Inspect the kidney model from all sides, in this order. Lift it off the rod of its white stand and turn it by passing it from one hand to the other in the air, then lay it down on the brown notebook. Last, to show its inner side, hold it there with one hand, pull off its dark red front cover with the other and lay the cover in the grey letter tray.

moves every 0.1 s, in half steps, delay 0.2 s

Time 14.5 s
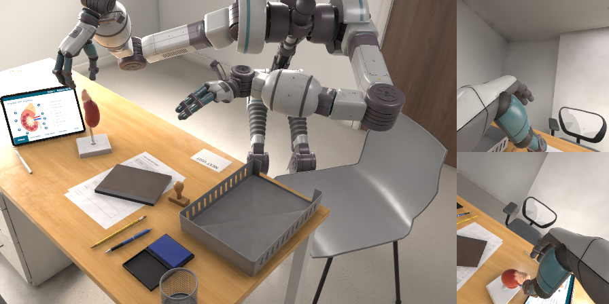C534 R392642549499600499435499424054t522522653i530595655m506596654e409664657 L474647514423547457492559580092t521498654i530386655m506386654e624645530

R502548500t501508499i500493499m500496500
R500538500t500501500i500497500m500498500
R500530500t500501500i500498500m500496500
R500516500m500500501
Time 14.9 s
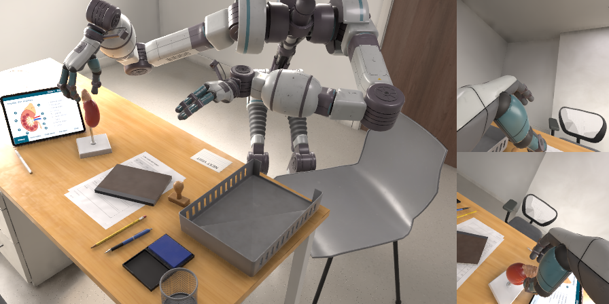C534 R392654550499600498434498425040t522530652i530588654m506592654e413670661 L474647514423547457492559580092t521498654i530386655m506386654e624645530

Rt500507499i500495499m500498500
R500500500t500499500i500499500m500499500
Rt500501501i500497501m500495500
Rt500501501i500497501m500495500
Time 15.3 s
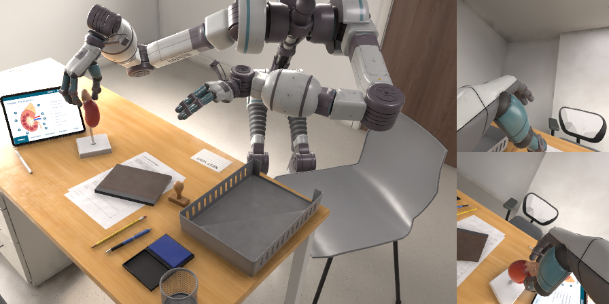C534 R392656550499600498434498425037t522531652i530586654m506591654e413671662 L474647514423547457492559580092t521498654i530386655m506386654e624645530

Ri500495500m500495500
Rt500504500i500493500m500495500
Rt499504500i500494500m500495500
Rt499504500i500494500m500495500
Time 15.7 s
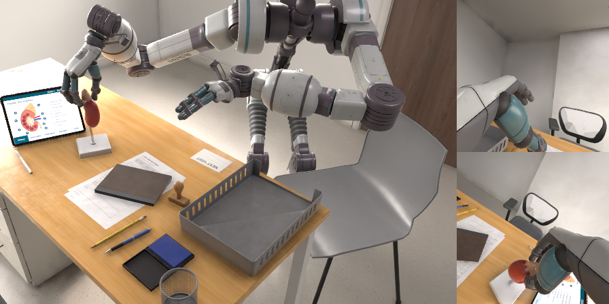C534 R392656550499600498434498425031t522532653i530582655m506585654e413671662 L474647514423547457492559580092t521498654i530386655m506386654e624645530

Rt500501500i500498500m500495500
Rt500499500m500495500
Ri500499499m500495500
Rm500495500
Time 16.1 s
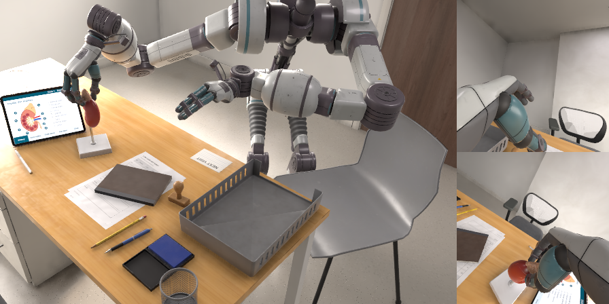C534 R392656550499600498434498425025t521533653i530578655m506579655e413671662 L474647514423547457492559580092t521498654i530386655m506386654e624645530

Rm500495500
Rm500495500
Rt501505499i500498499m500499499
Rt501513497i500494498m500498498
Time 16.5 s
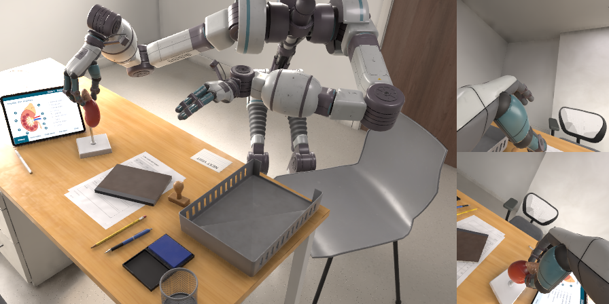C534 R392656550499600498434498425023t521532654i530578654m506573655e413671662 L474647514423547457492559580092t521498654i530386655m506386654e624645530

Rt502519495i500490497m500496497
Rt502520495i500489497m500494498
Ri500488496m500493497
Rt501519495
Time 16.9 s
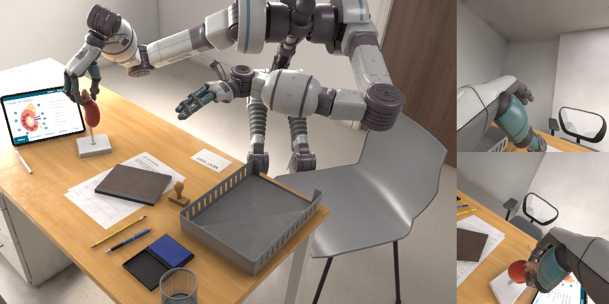C534 R392656550499600498434498425019t522536653i530577654m506574654e413671662 L474647514423547457492559580092t521498654i530386655m506386654e624645530

Ri499487496
Rt501520494m501493497
Rt502520494i499487496m501492497
R500492500t502521494i500486496
R500478500
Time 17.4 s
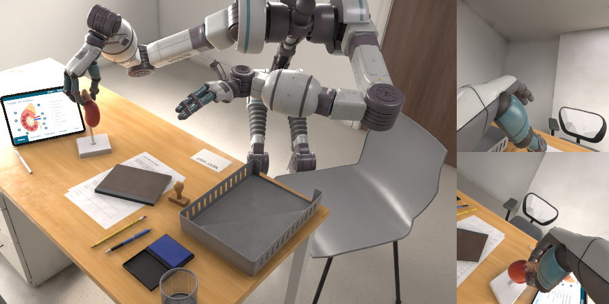C534 R392656550499600498434498425019t521536653i530576654m506574654e413671662 L474647514423547457492559580092t521498654i530386655m506386654e624645530

R500458498t502523493i500485495
R502442498500502500500t502524492m500491496
R516436488501506494500
R540444469500510484500e471448458
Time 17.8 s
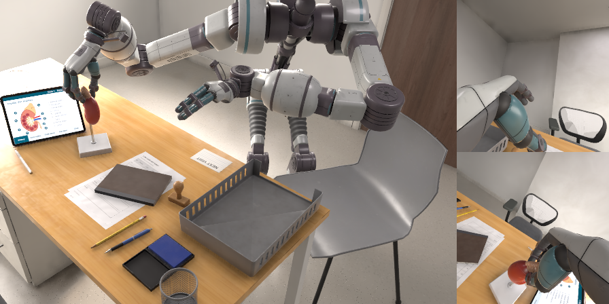C534 R392651549499600498434498425018t521536653i530576654m506574654e411668659 L474647514423547457492559580092t521498654i530386655m506386654e624645530

R561464451499514476500
R574486441500518472500 L500502498
R581502438498520469500
R583508436498522467500
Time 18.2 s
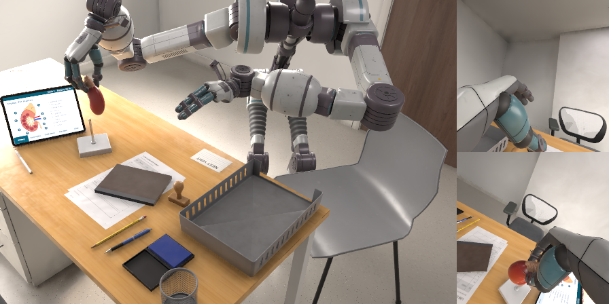C534 R404641541514599497428508432018t521537653i530576654m506574654e406658649 L474647514423547457492559580092t521498654i530386655m506386654e624645530

R583508436498522467500
R581508436498520467500
R583508438496520467500e490458468
R583510438496520467500e489454472
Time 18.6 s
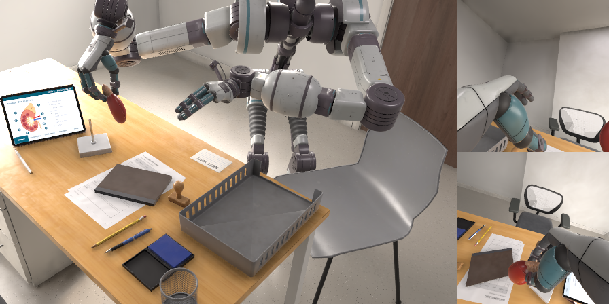C534 R422643528535594493422525443018t521537653i530576654m506574654e403649641 L474647513423547457492559580092t521498654i530386655m506386654e624645530

R576508443496520469500
R565508450497518473500
R554504458497514477500
R542504469496510481500
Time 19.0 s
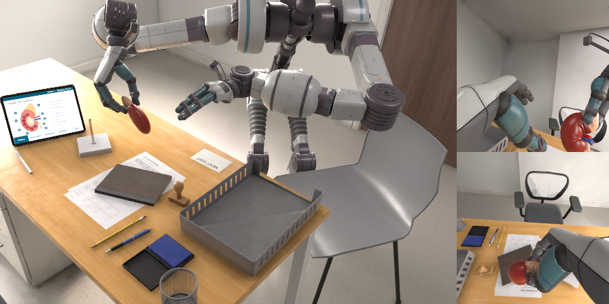C534 R437644517550585487421539453018t521537653i530576654m506574654e401640635 L474647513423547457492559580092t521498654i530386655m506386654e624645530

R527504479498506488500
R511500491
R502500498498502498500
hold
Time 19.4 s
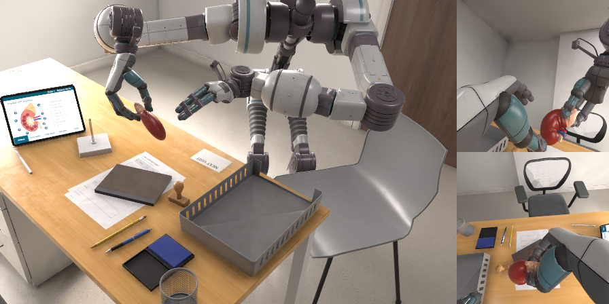C534 R445645511558580483423547457018t521537653i530576654m506574654e400635633 L474647513423547457492559580092t521498654i530386655m506386654e624645530

hold
L482510498504498501500t500498500i500501500m500502500
L463522493506496501500t500499500m500501500e457512505
L445530489506494501500t501495500i500503500m500502500e443516507
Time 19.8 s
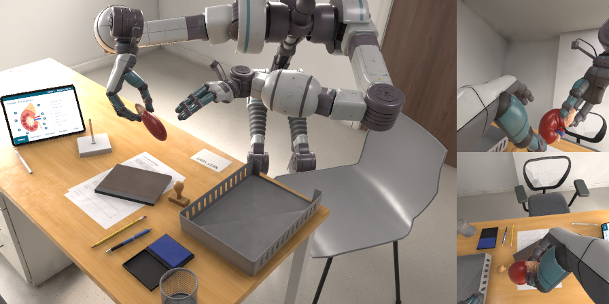C534 R445645511558579482423547457018t521537653i530576654m506574654e400636633 L473647513423548457491559581091t521498654i530387655m506386654e623646530

L443532485504494501500t500499500i500501500e440516509
Rt502523493i499484494 L450530484504496501500t500499500m500502500e451514508
L460524483t500495500i500504500m500504500
L470518484t500499500i500502500m500503500e475520509
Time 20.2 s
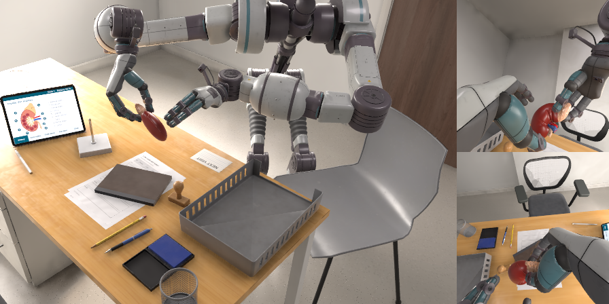C534 R445645511558579482423547457018t521537653i530576654m506574654e400636633 L463653511425549456489556582087t521495654i530388655m506387654e611649532

R500498500 L479516489t500497500i500504500m500504500e480530512
L489508495i500501500m500501500
Lt500495500i500503500m500502500
L500500500t500490500i500506500m500503500
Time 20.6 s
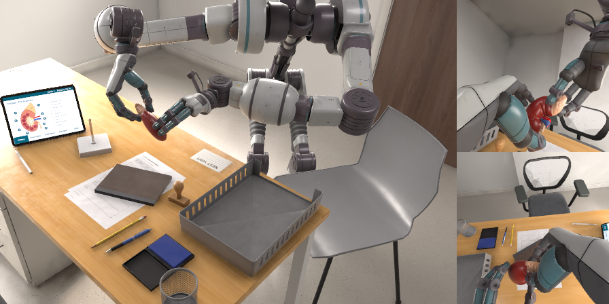C534 R445645511558579482423547457018t521536653i530576654m506574654e400636633 L457657508425549456488555583081t521493654i530391655m506391654e607653534

Lt500493500i500504500m500502500
Lt500494500i500504500m500502500
Li500505500
Lt501491499i500510499m500506499
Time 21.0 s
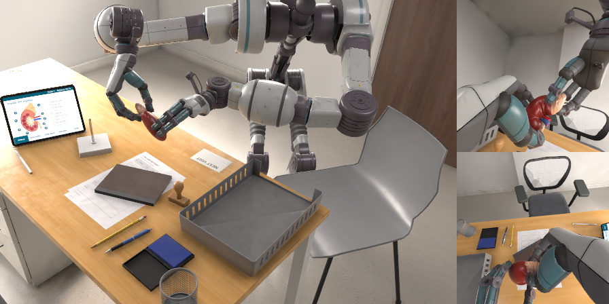C534 R445645511558579482423547457018t521536653i530576654m506573654e400636633 L457657508425549456488555582072t521486654i530393655m506394654e607653534

hold
Lt501491499i500510500m500505500
Lt501490499i500511500m500504500
Rt502518495i499488496m501493497
Rt500506499i500496499m500498499 Li500512500
Rt500499500i500501500m500501500
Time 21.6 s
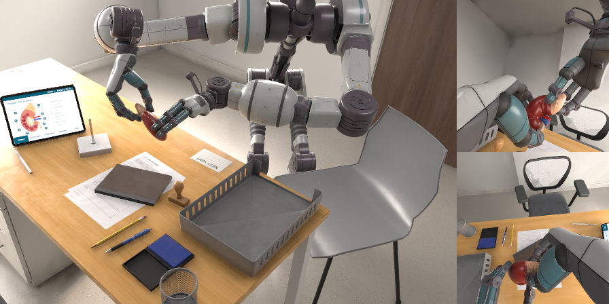C534 R445645511558579482423547457018t521536653i530576654m506573654e400636633 L457657508425549456488555582067t521484653i530394654m506401654e607653534

hold
Ri500501500m500501500
Rt500500499m500501500
Rt500498500i500503500m500503500
Rt501494500i500507500m500509500 L500498500500500500500
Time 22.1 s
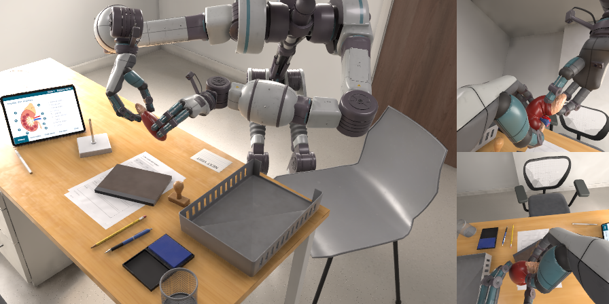C534 R445645511558579482423547457022t521534653i530578655m506576655e400636633 L457657508425549456488555583067t521485653i530395655m506401654e607654534

Rt501490500i500512499m500514499
Rt501490500i500511500m500513500
Rt500495500i500507500 L500500500t502488499
Rt500499500
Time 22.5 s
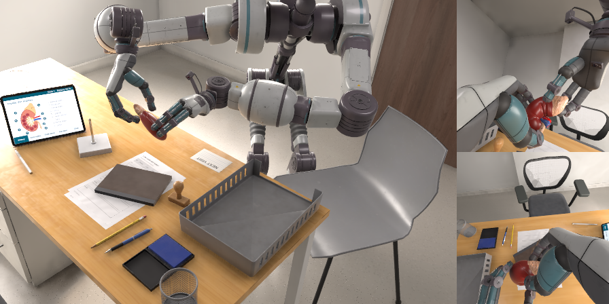C534 R445645511558579482423547457043t521525653i530589654m506589654e400636633 L457657508425549456488555583066t520485653i530396655m506402654e607653534

hold
R494492503t500497500i500504500m500504500
R485484508t500494500i500507500m500507500
R478476511
R474472511
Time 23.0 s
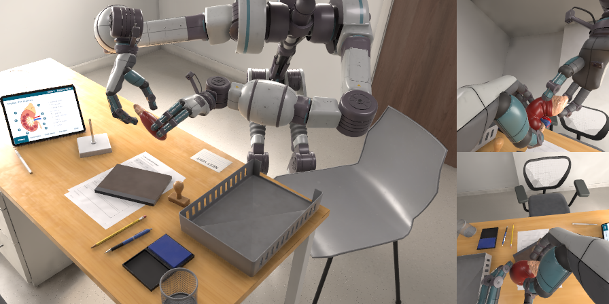C534 R444644511558579482423547457050t521523653i530593654m506593655e400637633 L456657508425549456488555583066t521485653i530396655m506402654e607654534

R470466512 L500502498501504496500
R466466516498498502500 L499504494499508492500
R461472519495496505500 L497506492498510486500
R463482520491496507500 L495508491496514481500
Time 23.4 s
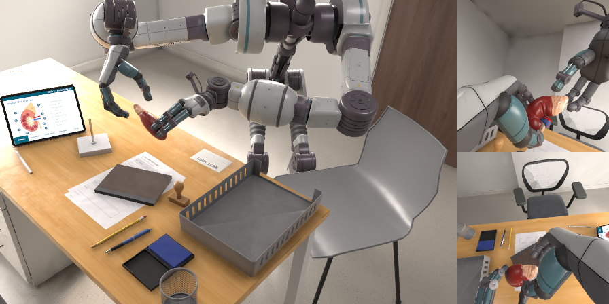C534 R437637514558579482423547457059t521518653i530598654m505598655e401638634 L456658507425551458492556583066t521485653i530396655m506402654e608652533

R474502515487494508500 L494512487497518477500t503489499e517472490
R489524507484492512500 L492514483497520475500e515482494
R498538502484492512500 L492514483497520473500e513470492
R502542502484492512500 L492514485497522473500e507454489
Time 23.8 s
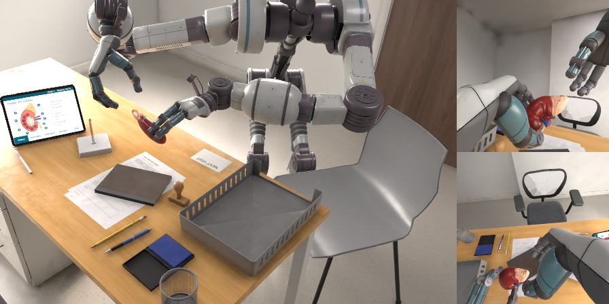C534 R432636517555581478422539451059t521518653i530598654m505598655e402647637 L455660505429560464507558581066t521485653i530396655m506402654e611647531

R502544502484492512500 L494514485495522473500e507456489
R504544502484492512500 L494514487495522473500e505466493
R506546501482492512500 L492514485497520473500e499460494
R504546501482494512500 L490512485497520473500e493458495
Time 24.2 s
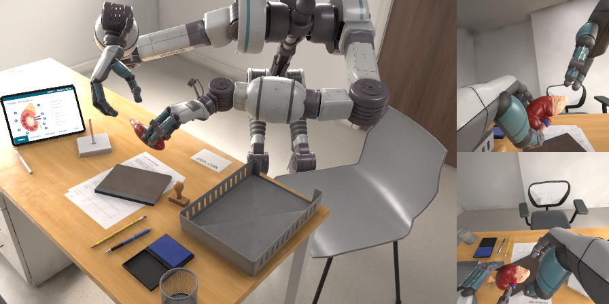C534 R431645517549582472422526443060t521518653i530598654m505598655e406659643 L454665503437572472530556577066t521485653i530396655m506402654e612639530

R504546502482494512500 L490514487495520473500e490462497
R504544502484492512500 L492514487495522473500e486470498
R504546501484492512500 L492514485497522473500e484468498
R506546501483492510500e531550540 L492516485497520473500e478468499
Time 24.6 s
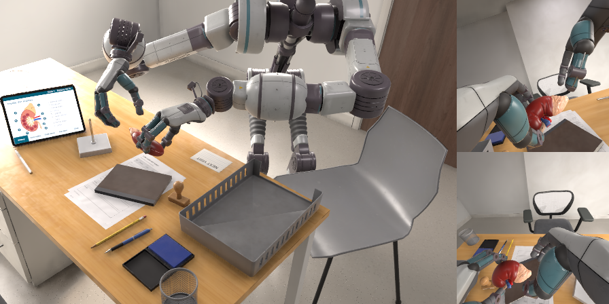C534 R432655517543583463424510435060t521518653i530598654m506598655e412671650 L452669499450584479554549568066t522485653i530396655m506402654e609631529

R504546502483492510500 L490516487497520473500e476468501
R504544502482492512500 L489514489495520473500e467470504
R504546502484494512500 L492514485495520473500e467476504
R504542501485494510500 L490518487495520473500e463486507
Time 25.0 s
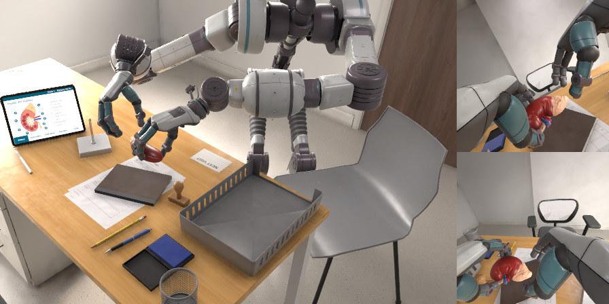C534 R433663517539581457428498431060t521518653i530598654m506598655e418681659 L451672497463591483570540559066t522485653i530396655m506402654e604625529

R504538501487494508500 L490528485497520473500e459500509
R502530500489494507500 L487534488497520473500e458516511
R502528502491496507500 L495552491499516480500e468542510
R502522500491496505500 L497562496497510490500
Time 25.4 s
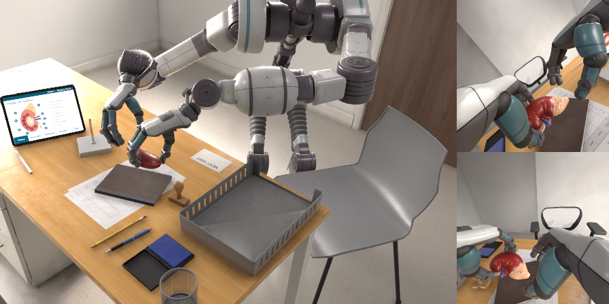C534 R433671516535579450431486429060t521518653i530598654m506598655e425688665 L449677494479597485584526547066t522485653i530396655m506402654e596624531

R504518501491496505500 L501556496499504496500
R502518500 L500546500e495538505
R500510502498498502500 L500534502e497544506
R500504500 L500528500e499542506
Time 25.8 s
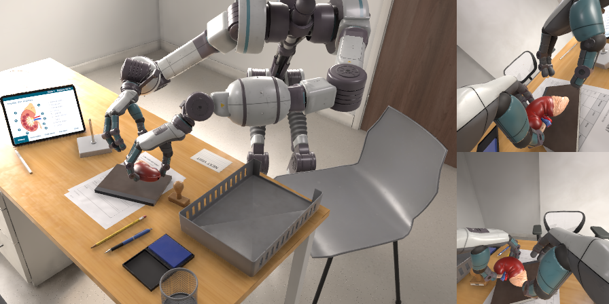C534 R434676516533578447434479428060t521518653i530598654m506598655e428692668 L449689493485598485589520541066t522485653i530396655m506402654e593633532

L500520498e499524504
L500514500e499516504
L500508502
hold
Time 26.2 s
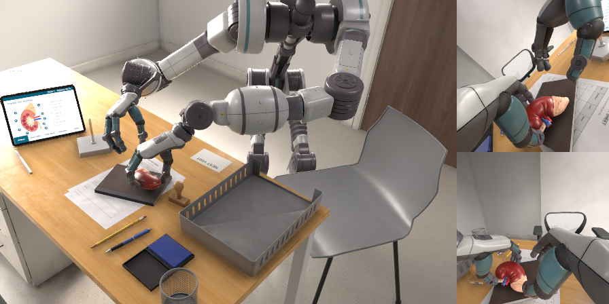C534 R434677516533578447435478427060t521518653i530598654m506598655e429692669 L449695493485598485589520541066t522485653i530396655m506402654e593639533

hold
hold
hold
hold
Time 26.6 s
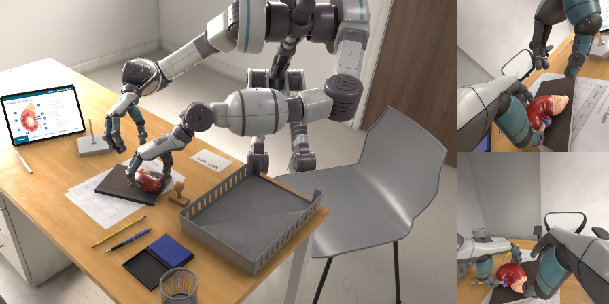C534 R434677516533578447435478428060t521518653i530598654m506598655e429692669 L449695493485598485589520541066t522485653i530396655m506402654e593640534

R500498502
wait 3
L500500500
L500502500t501492500i499507500
Lt500497500i500502500
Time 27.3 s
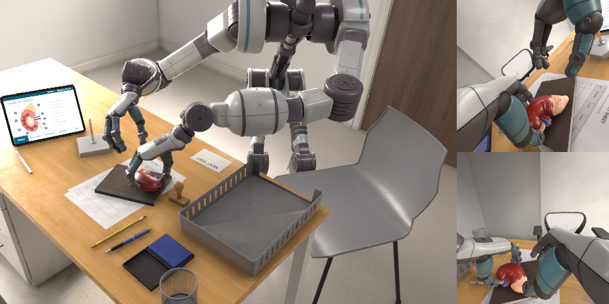C534 R434676516533578447435478427060t521518653i530598654m506598655e429692669 L449695493485598485589520541066t522485653i530396655m506402654e593640534

L500502500t500501500i500499500
Lm500499500
Lt500501500m500498500
Lt500502500i500499500
Lt500504500i500497500m500496500
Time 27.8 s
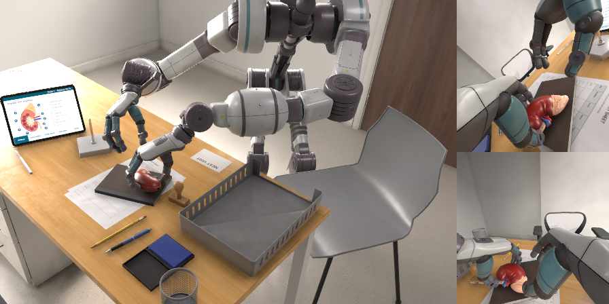C534 R434676516533578447435478428060t521518653i530598654m506598655e429692669 L449696493485598485589520541068t522486653i530394655m506401654e593640534

Lt500508500i500494500m500492500
Lt500509500
Lt500509500i500498500m500495501
L500502500i500501500
L500496500498500500500t500508500i500499500m500497501
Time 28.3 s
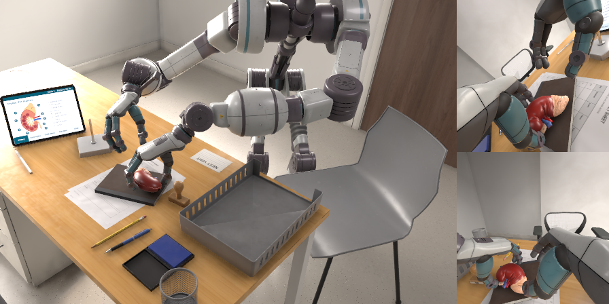C534 R434676517533578446435478428060t521518653i530598654m506598655e429692669 L449695493485598485589520541080t522491653i530388655m506393654e592640534

L500490500498500498500i500500499
L499482504497500496500t500503500i500501500m500498500
L497478508495500493500t500497500
L495476511494500487500t500496500
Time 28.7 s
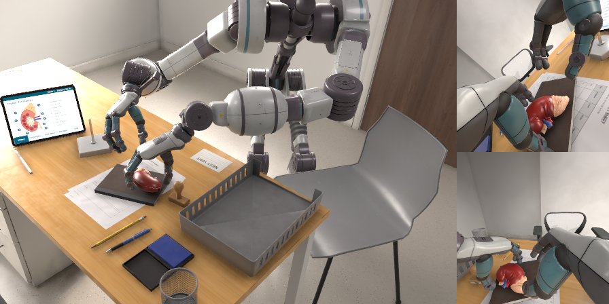C534 R434677516533578447435478427060t521518653i530598654m506598655e429692669 L449694493487598484589519541089t521499653i530389654m506390655e592638533

L492474513490498483500
L492478515490498483500
L494484513492500487500t500499500
L499492506495500491500
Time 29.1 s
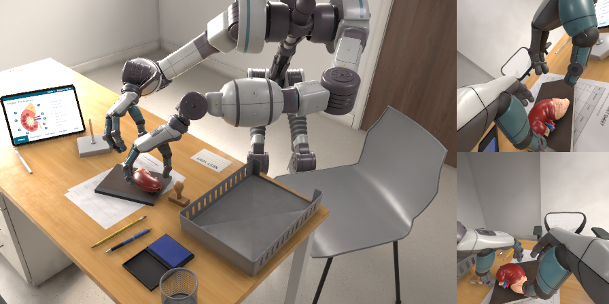C534 R434676516533578447435478427060t521518653i530598654m506598655e429692669 L448689496497597478591512540085t522495653i530390655m506390655e587632534

L500496502
hold
hold
hold
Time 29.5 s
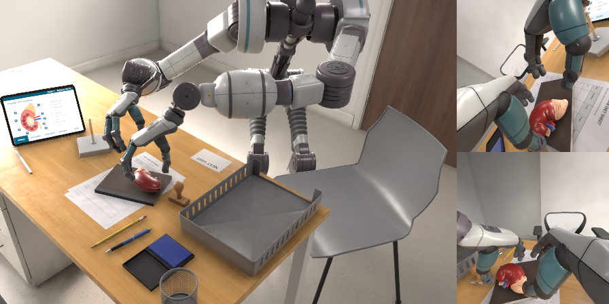C534 R434676516533578447435478428060t521518653i530598654m506598655e429692669 L448688496501597476591509540084t522495653i530390655m506390655e585629534

Rt500496501i499505501m500494498
Rt500487502i497515502m501475485
Rt500480502i494521501m502460462
Rt501478499i493525497m502464451
Rt500480497m502481459
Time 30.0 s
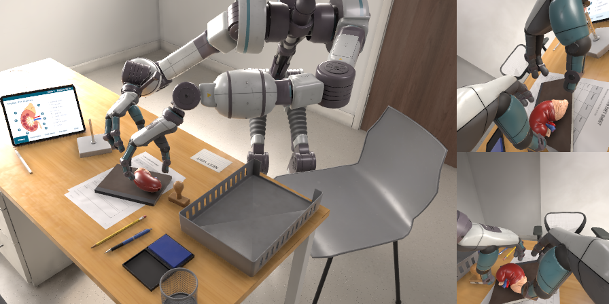C534 R434676517533578447435478428068t521502655i526617656m507565628e429692669 L448687496501597476591509540084t522495653i530390655m506390655e585629534

Rm501495475
Ri499503499m501499489
Rm500500495
hold
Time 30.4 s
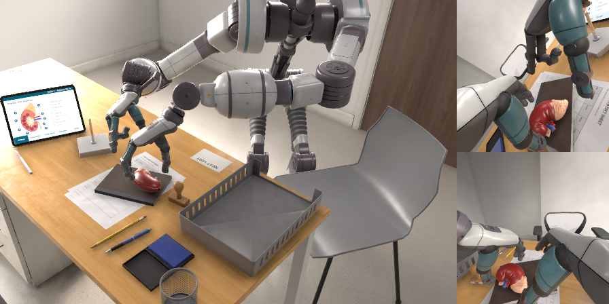C534 R434676517533578447435478428085t521487652i522629653m508554594e429692669 L448688496501597476591509540084t522495653i530390655m506390655e585629534

hold
Re489484509
R498500500e475462519
Re467446524
Re465442524
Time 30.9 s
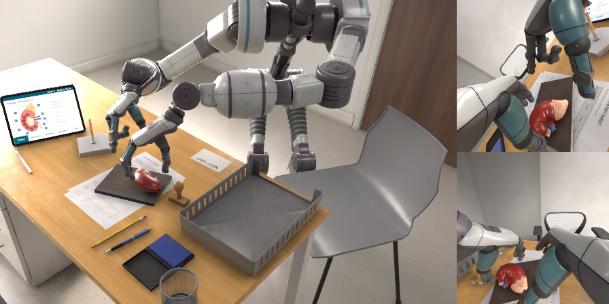C534 R434676516533578447435478428085t521486652i522630653m508554593e426689671 L448688496501597476591509540084t522495653i530390655m506390655e585629534

Re467442522 Le500492498
R500498500e469442518
Re472442517
Re474442515
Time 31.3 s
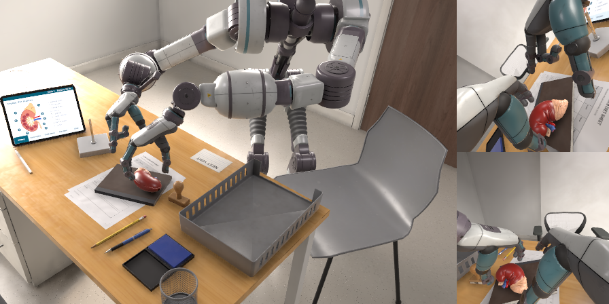C534 R433676516534578447435478427085t521486652i522630653m508554593e420676675 L448687496501597476591509540084t522495653i530390655m506390655e585628534

Re474442513
Re481454510
hold
hold
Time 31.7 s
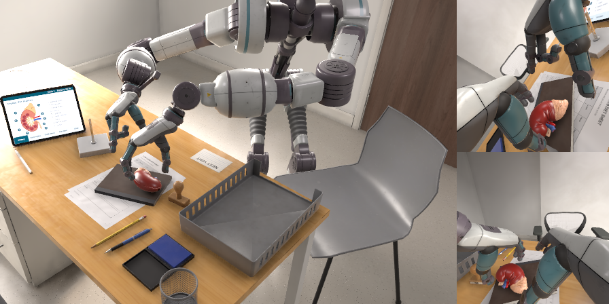C534 R434676516534578447435478427085t521486652i522630653m508554593e415665677 L448688496501597476591509540084t522495653i530390655m506390655e585628534

hold
hold
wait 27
R502504498t500506502i500492502
R507508495498500500500t500509502i500489502
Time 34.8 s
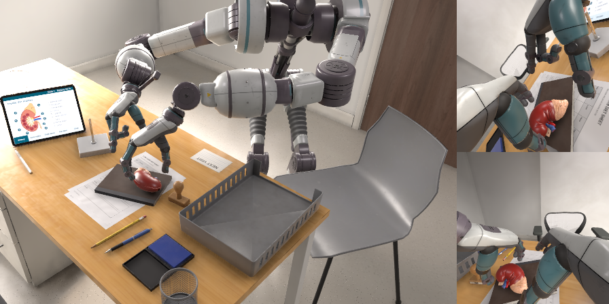C534 R433676516534578447435478427085t521486652i522630653m508554593e414665677 L448688496501597476591509540084t522495653i530390655m506390655e585628534

R509512493498500498500i500490501e499500496
R511512493t500505500i500494500
R511514491501502496500t500503500i500495500
R513514492499502496500t500503499i500494500
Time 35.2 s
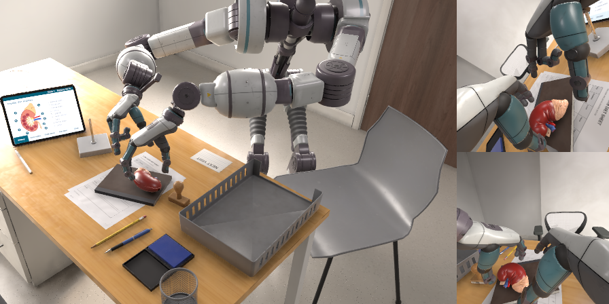C534 R435679515534577446434479428070t521496654i522617654m508554593e414665676 L448688496501597476591509540084t522495653i530390655m506390655e585628534

R511514491499500496500t500504500i500494500
R511516491i500494500
R511514489498500498500t500505500i500494500
R513516490499500496500i500494500
